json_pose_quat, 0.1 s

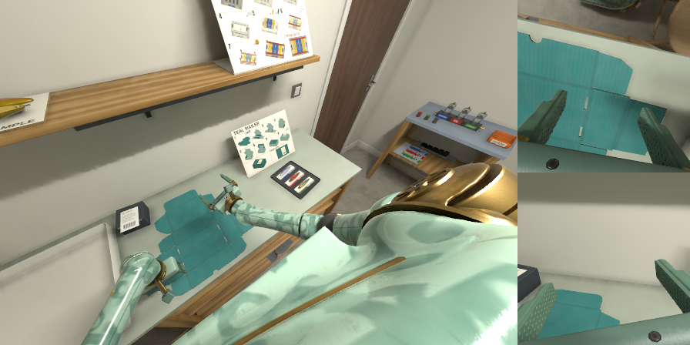R 549 -137 255, 97 21 -12, 23 -95 23, 110. L 363 136 119, 6 -5 -100, 0 100 -5, 80. Base. Head -35 48. Camera 77 -45 833, 55 -38 -74, -57 -82 0
{"right": {"position": [0.549, -0.137, 0.255], "rotation": [0.007, 0.729, 0.165, 0.664], "gripper": 0.110}, "left": {"position": [0.363, 0.136, 0.119], "rotation": [0.030, 0.000, 0.999, -0.027], "gripper": 0.080}, "base": [0.000, 0.000, 0.000], "head": [-0.605, 0.835]}

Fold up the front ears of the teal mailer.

{"right": {"position": [0.524, -0.060, 0.248], "rotation": [-0.015, 0.664, 0.409, 0.625]}, "left": {"position": [0.363, 0.136, 0.118]}}
